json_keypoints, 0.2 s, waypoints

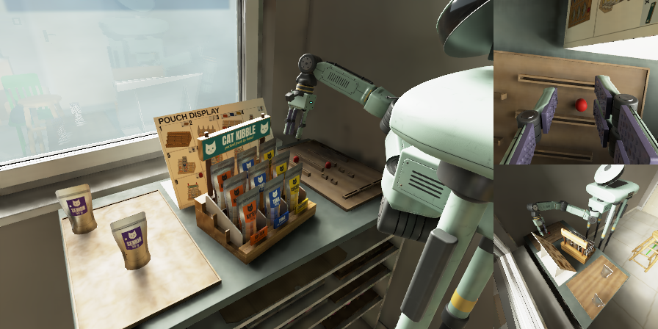R 777 -158 152, -4 25 -97, 99 11 -1, 38. Base. Camera -21 570 585, 74 -48 -48, -54 -84 0
{"arm": {"points": [780.9, -187.4, 268.3, 747.9, -160.9, 152.3, 805.1, -154.4, 151.8]}, "base": [0.0, 0.0, 0.000]}

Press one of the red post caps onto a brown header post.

{"arm": {"points": [791.0, -216.7, 221.1, 757.9, -189.5, 105.4, 815.0, -182.2, 105.1]}, "base": [0.5, 0.0, 0.000]}
